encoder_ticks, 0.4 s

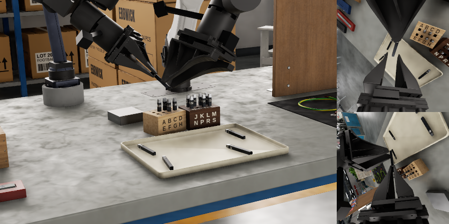R joints 54 5 122 1 101 -96, 392 31 132, 61 52 -60, -28 -56 -78, 5. L joints 20 41 55 75 60 37, 438 46 123, -4 -51 -86, -26 84 -48, 25. Camera 1297 -476 330, -83 50 -26, 52 85 -3
2663,2103,3433,2058,3195,957,5,2279,2518,2675,2896,2736,2467,25

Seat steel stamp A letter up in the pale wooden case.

2663,2103,3433,2058,3195,957,0,2263,2552,2606,2941,2733,2451,25
